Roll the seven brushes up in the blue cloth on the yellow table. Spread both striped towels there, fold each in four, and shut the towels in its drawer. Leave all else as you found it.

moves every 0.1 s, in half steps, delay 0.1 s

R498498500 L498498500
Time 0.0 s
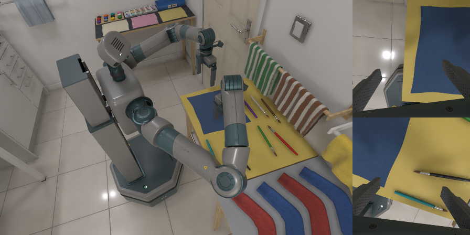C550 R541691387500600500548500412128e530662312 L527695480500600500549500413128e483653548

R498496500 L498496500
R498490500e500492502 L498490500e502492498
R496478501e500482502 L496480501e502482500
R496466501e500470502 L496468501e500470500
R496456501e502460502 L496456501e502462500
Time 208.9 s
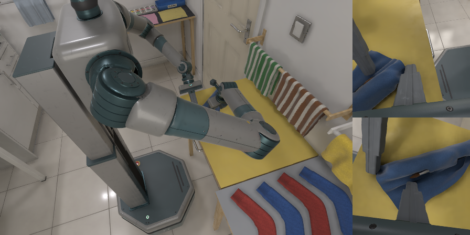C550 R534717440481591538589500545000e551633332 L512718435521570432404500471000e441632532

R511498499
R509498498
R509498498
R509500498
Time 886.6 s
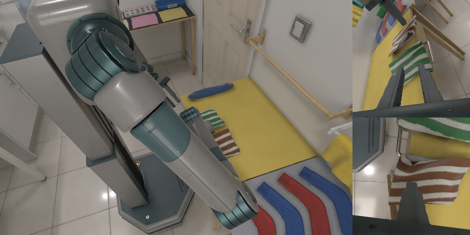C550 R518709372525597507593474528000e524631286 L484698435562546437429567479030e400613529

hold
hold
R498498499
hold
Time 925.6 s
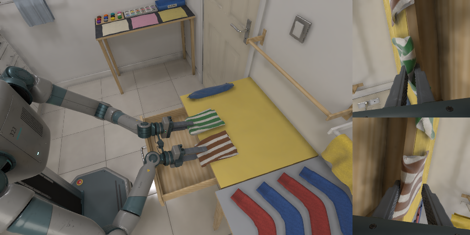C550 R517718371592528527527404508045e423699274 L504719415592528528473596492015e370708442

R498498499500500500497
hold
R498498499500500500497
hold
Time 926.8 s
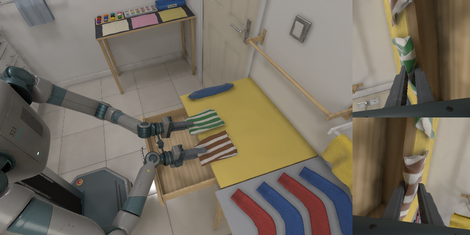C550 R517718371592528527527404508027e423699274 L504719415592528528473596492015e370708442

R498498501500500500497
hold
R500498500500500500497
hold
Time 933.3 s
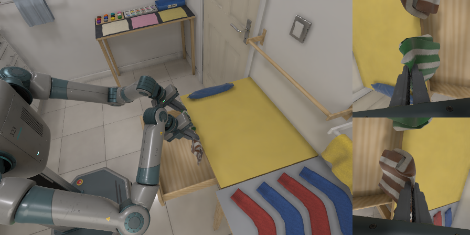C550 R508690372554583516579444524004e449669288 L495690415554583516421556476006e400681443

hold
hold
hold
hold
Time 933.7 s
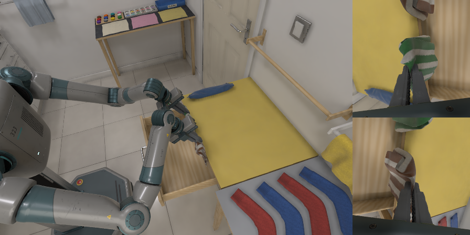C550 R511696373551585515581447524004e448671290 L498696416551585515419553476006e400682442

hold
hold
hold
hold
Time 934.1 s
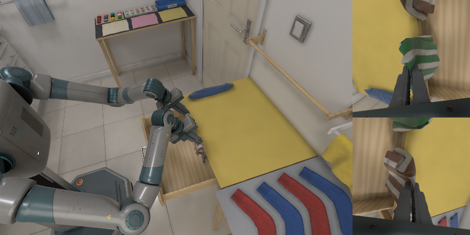C550 R511696373551585515581447524004e448671290 L498696416551585515419553476006e400682442

hold
hold
hold
hold
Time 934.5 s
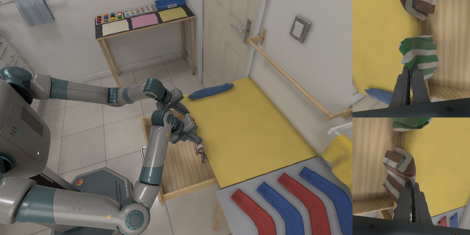C550 R511696373551585515581447524004e448671290 L498696416551585515419553476006e400682442

hold
hold
hold
hold
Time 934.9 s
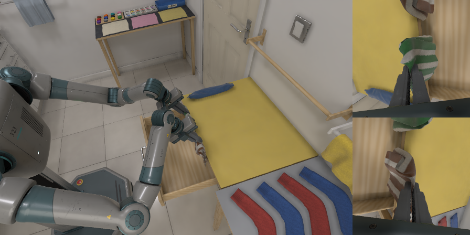C550 R511696373551585515581447524004e448671290 L498696416551585515419553476006e400682442

hold
hold
hold
hold
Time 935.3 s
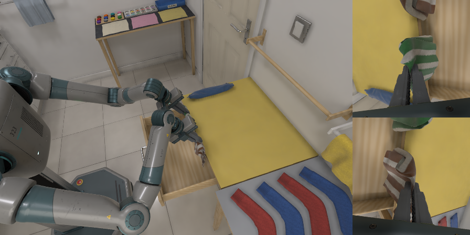C550 R511696373551585515581447524004e448671290 L498696416551585515419553476006e400682442

hold
hold
hold
hold
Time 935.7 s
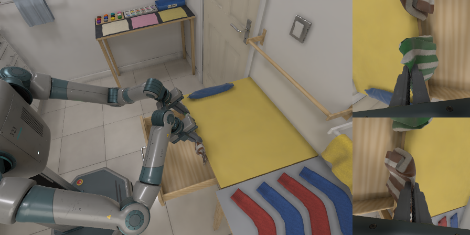C550 R511696373551585515581447524004e448671290 L498696416551585515419553476006e400682442

hold
hold
hold
hold
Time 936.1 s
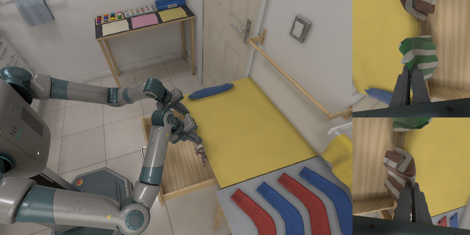C550 R511696373551585515581447524004e448671290 L498696416551585515419553476006e400682442

hold
hold
R504514501499500504500 L504516501499500504500
R508532502498500508500 L508532502498500508500
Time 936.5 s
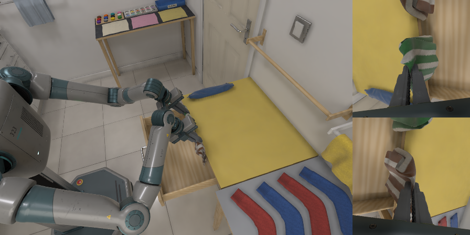C550 R511696373551585515581447524004e448671290 L498696416551585515419553476006e400682442

R506546502497500512500 L506546502497500512500
R498550501497500512500 L498550499497500512500
R484550497497500512500 L484550497497500512500
R473548492497500512500 L473548494497500512500
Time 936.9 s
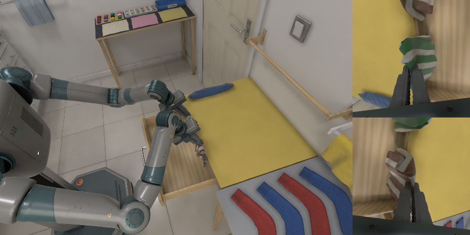C550 R512702374547587514584451525004e448672291 L499702417547587514416549475006e400682441

R462548489497500512500 L461548491497500512500
R454550486496500513500 L455548489497498512500
R448552487497500512500 L448552485497500512500
R444552485497500512500 L444554484497500512500
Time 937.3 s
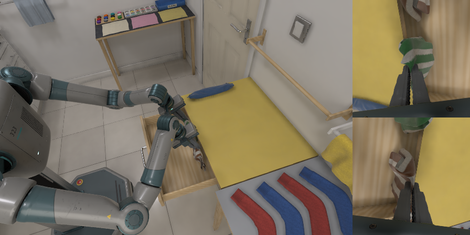C550 R506711372540591512587458526004e445676290 L493711415541591512413542474006e396687441

R442556483497500510500 L442554483497500510500
R442554483497500510500 L442556485497500510500
R441556482497500510500 L442554485498500508500
R441556482497500510500 L440556484497500510500
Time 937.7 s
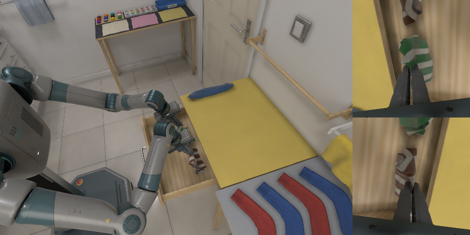C550 R499719370536593511589462526004e442680287 L486719413536593511411538474006e392691441

R440556484497500510500 L441556482497500510500
R442556483498500508500 L441556482497500510500
R442556483498498508500 L440556484497500510500
R441556482498500508500 L442556485498500508500
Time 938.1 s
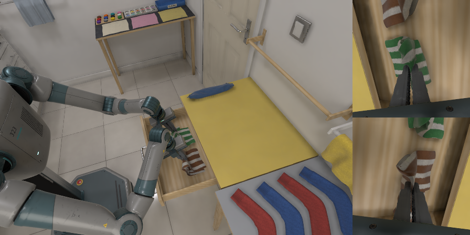C550 R490728367532594510590467527004e438685284 L477728410532594509410533473006e386697440

R441556482497500510500 L442556485498500508500
R440554484497500510500 L442556483498500508500
R448548487498500508500 L448548485498500508500
R453542488498500508500 L454542486498500508500
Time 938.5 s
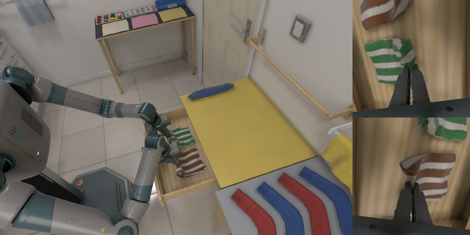C550 R481737364528596508592471528004e434690281 L468737408528596508408529473006e380702440

R462530489 L462530489
R469522491 L467522490
R479510494 L478512496
hold
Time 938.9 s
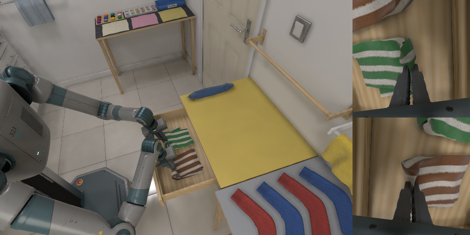C550 R475743362525597508593474528004e430693279 L462743406525597507407526472006e375706440

hold
hold
L498498499
hold
R498498499500500500514 L498498499500500500514
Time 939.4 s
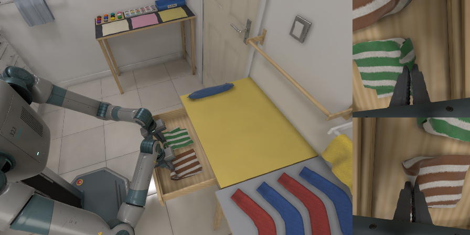C550 R474743362525597507593474528004e430694278 L461743405525597507407526472006e374706440

R496500499500500500505 L496498499500500500503
R494500498500500500510 L494498498
R494500500 L494498498500500500507
R494498500501500498509 L492498498500500500516
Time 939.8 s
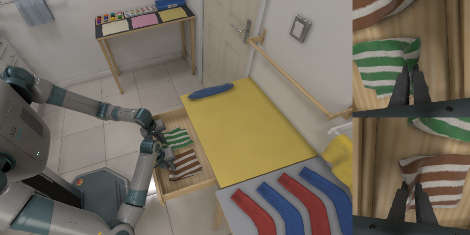C550 R473743362524597507593474528017e429694278 L460743405525597507407526472008e374706440

R494498500
R492498500 L492498498
R490498497499500502500 L490496499
R487496496499500504500 L486496498499500502500
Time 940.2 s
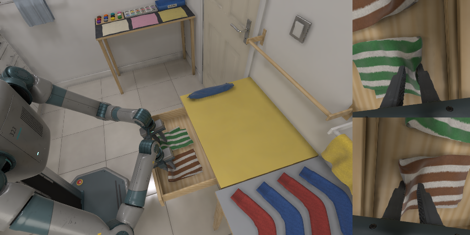C550 R472744362525597508592474528025e429694278 L459743405525597507407526473024e373707440

R485496495498500506500 L484496497499500504500
R482494497498500506504 L483496495498500506505
R482494497498500506500 L481494494498500508500
R482492497498500506497 L483492495498500508497e503502488
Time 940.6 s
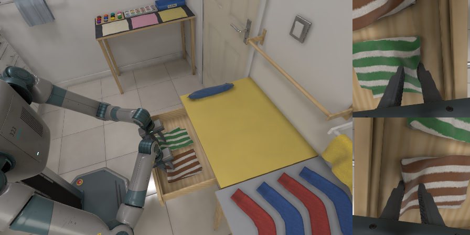C550 R470743361522597507593477528029e429694278 L457743404522597506407523472029e373707440

R485482495 L484482497
R489470495 L487470500
R493454494 L491454503
R498442491 L493440508
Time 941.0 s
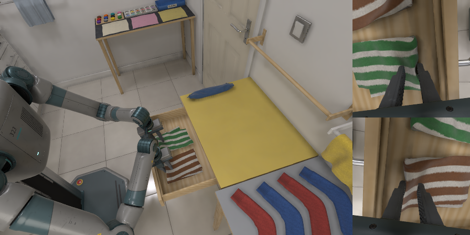C550 R468740360520598506594479528026e429694277 L455740404520598506406521472026e373707439

R501430490501500498500 L495430511501500496500e529472529
R503424488500500494503e531462486 L495424515502500492503e532458553
R505418489503500488500e541444473 L496420520505498489500e532446574
R508418488503500482503e541438466 L498418520505498485500e532438582
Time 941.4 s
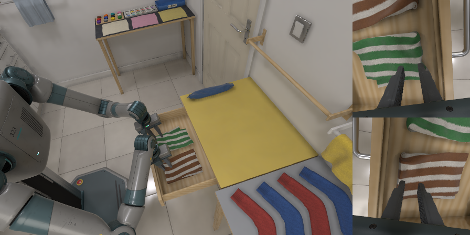C550 R469730359522597507593477528029e432691277 L455730406522597507407523472029e377704443

R506422487505500483500e532446468 L498422520505500483500e527438579
R506426487505500483500e529450471 L497428518505500483500e523440571
R505436489505500485500e527450473 L497436516505500485500e521444563
R505446491504500487500e523458478 L497446512504500487500e518448553
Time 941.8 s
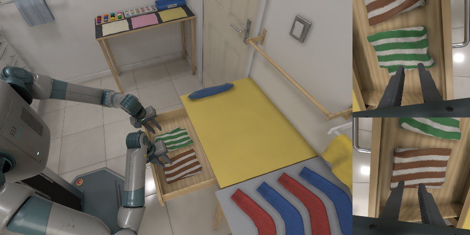C550 R470718357531594509590467527030e438682272 L454718408531594510410533473029e381694455

R502464494 L498464508e514462537
hold
L498492501
hold
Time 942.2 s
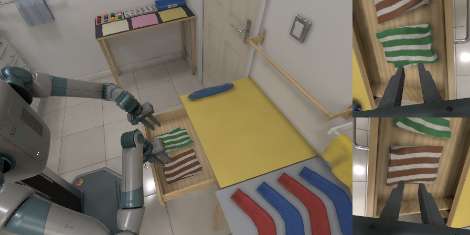C550 R470713356536593511589463527030e441677269 L454713410536593511411537473029e383688461

hold
R487496502502500494500 L503500505e502492509
R474496505503500488505 L509500511500500500503e503484518
R460496509506500481500 L516504517e503476524
R453496511507500477500 L521504521498500499494e504472528
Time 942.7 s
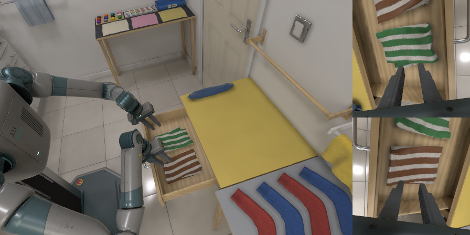C550 R469713356538592511588461527035e441677268 L455713410536593511411537473030e383687463

R446496513508500473500 L522508523500500500494e505466533
R437498515509500471500 L526510524e506462535
R430500517509500469500 L529512529500500500497e504468530
R426502518510500465500 L531516530e500478523
